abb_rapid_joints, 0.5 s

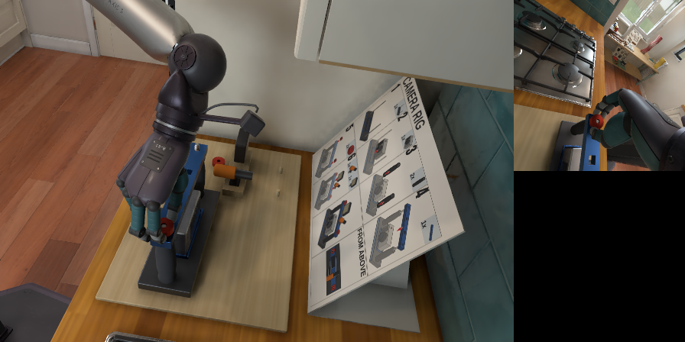R joints -61 76 -74 85 36 71 89, 543 70 164, 1 1 -100, -14 -99 -1, 21, tips 15 28 124, 24 65 126, 6 64 125, -10 43 56, -22 42 51. Torso joints 865. Camera 753 -267 643, -18 72 -68, 94 33 10
MoveAbsJ [-61.5,75.8,-74.5,85.5,36.3,71.4,88.8], vmax, fine, tool0;
g_MoveTo 21.4;
Set_thumb [14.6,28.0,123.9];
Set_index [23.8,64.6,125.5];
Set_middle [6.0,64.1,125.3];
Set_ring [-9.8,42.7,55.9];
Set_little [-22.0,42.1,50.9];
Set_torso [864.7];

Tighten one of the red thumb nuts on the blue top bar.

MoveAbsJ [-54.5,78.1,-74.5,75.2,38.1,88.3,106.8], vmax, fine, tool0;
g_MoveTo 6.5;
Set_thumb [17.7,40.6,120.9];
Set_index [22.2,56.5,122.9];
Set_middle [5.8,57.0,122.5];
Set_ring [-10.3,42.1,56.3];
Set_little [-21.6,41.7,50.9];
